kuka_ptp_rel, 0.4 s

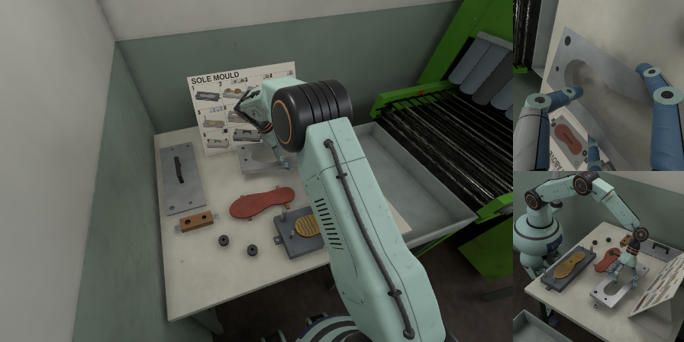R joints -2 49 70 -39 65 -61, 594 -125 919, -6 -56 -82, 11 82 -57, 108, tips 0 -34 146, 71 25 147, -72 28 146. Torso joints 279. Base. Head -19 50. Camera 47 185 1526, 61 -21 -76, -32 -95 0

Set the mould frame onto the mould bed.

PTP_REL {A1 0.66, A2 0.02, A3 -2.36, A4 4.69, A5 8.72, A6 8.84}
GRIP(92.9)
